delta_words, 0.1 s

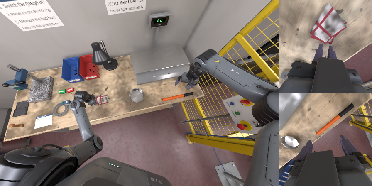R 329 635 311, 0 100 0, 96 0 -28, 94. L -413 837 234, 1 100 5, 66 3 -75, 21. Base. Camera 902, 0 93 36, 100 0 0

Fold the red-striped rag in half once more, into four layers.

R right 0 L left 1 down 3 away 1 cw 15 B500500500
